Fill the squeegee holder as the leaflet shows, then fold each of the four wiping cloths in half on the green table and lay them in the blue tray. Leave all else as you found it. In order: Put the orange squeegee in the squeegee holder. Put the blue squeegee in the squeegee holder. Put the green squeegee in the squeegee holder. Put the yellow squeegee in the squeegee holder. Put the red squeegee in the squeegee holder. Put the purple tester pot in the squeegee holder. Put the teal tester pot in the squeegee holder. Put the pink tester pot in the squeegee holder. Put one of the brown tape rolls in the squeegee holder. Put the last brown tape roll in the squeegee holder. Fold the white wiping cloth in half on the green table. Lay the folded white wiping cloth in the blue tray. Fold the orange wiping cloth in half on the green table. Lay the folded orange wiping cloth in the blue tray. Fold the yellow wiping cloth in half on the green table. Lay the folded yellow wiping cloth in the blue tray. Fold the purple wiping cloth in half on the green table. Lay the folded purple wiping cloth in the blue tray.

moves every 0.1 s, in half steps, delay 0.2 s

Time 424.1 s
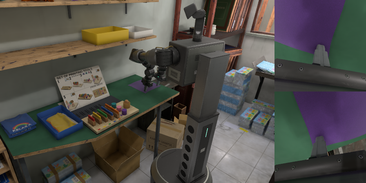C527 R561725720486598515433479572000e620620711 L528725688486598515568521430000e504622641

L509512490
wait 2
R511514489 L509512490
R516514485 L512508487
R519512482496500495500 L515508483494500496500
R523510476493500494500 L519508482
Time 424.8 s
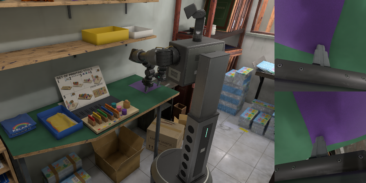C527 R562726719487598514433481571000e621620711 L529725686487598514568519429000e503622641

R524510473493500494500 L522508479494502496500
R528510472493500494500 L526506473493502494500
R533510468493498492500 L529508469493502494500
R537510462493498492500 L532508466493500492500
R540510459492500490500 L535508463491502493500
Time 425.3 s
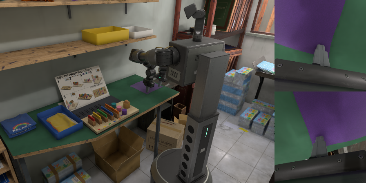C527 R566726715490599511432484572000e622620712 L533725682490599511568515428000e503622641

R542510458490500491500 L538506459491502493500
R542510458490500491500 L540506459491502493500
R542508458490500491500 L538506459490500491500
R538508459492500490500 L535506463491500493500
R534508465493498492500 L530504467493500494500
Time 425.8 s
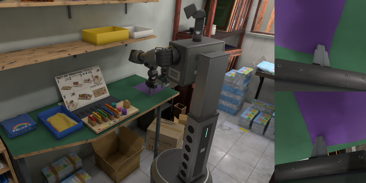C527 R574726707495600506432492572000e626620713 L540725674495600506568508427000e503623640

R529506469493498494500 L526504473493500494500
R527506475493500494500 L521504477
R522504479 L518504480494500496500
R517504483497500497500 L515504483
R513504489 L511502489
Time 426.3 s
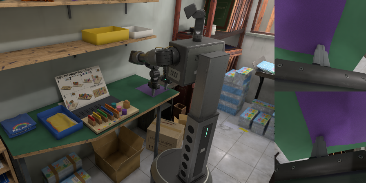C527 R580726699500600501431499572000e628621714 L546726667499600500569501427000e503625639

hold
hold
hold
R503498497 L502496499
R504490499 L500490500
R499480503 L497480503
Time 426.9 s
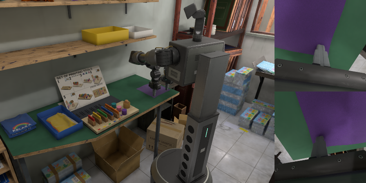C527 R582726697501600500431501573000e629621714 L548726665500600499569499427000e503625639

R496476506 L495476504502500499500
R495482504 L497482503
hold
L500500500
hold
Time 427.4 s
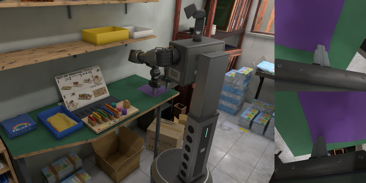C527 R582722698501600499431501572000e629619715 L547722666501600500569499427000e501623639

hold
R492486507500500500540 L492488507500500500540
R486472518500500500540 L484474515500500500540
R477464530500500500540 L474464527500500500540
R473466536500500500540 L469464531500500500540
